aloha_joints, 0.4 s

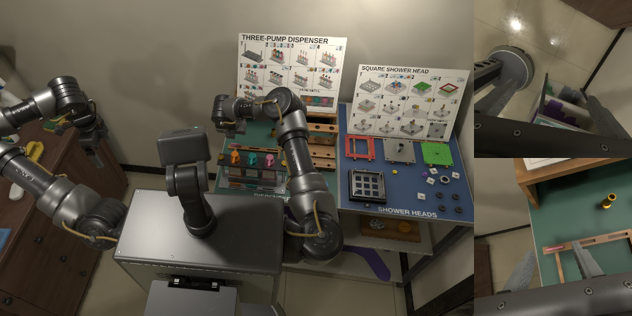R joints 101 -10 -122 74 -59 -10 -1, 643 18 981, 48 -2 -88, -5 -100 0, 58. L joints 149 60 -132 128 -84 27 -113, 380 420 1166, 0 0 -100, 99 16 0, 110. Torso joints 799. Base. Camera -260 -150 2057, 58 11 -81, 11 -99 -6
[2.602, 1.050, -2.309, 2.227, -1.460, 0.479, -1.964, 1.00, 1.764, -0.167, -2.136, 1.300, -1.026, -0.169, -0.018, 0.53, 0.799, 0.000, 0.000, 0.000]

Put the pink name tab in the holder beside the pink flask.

[2.607, 1.049, -2.309, 2.224, -1.463, 0.485, -1.967, 1.00, 1.584, -0.188, -2.125, 1.131, -0.986, -0.269, -0.148, 0.53, 0.797, 0.000, 0.000, 0.000]
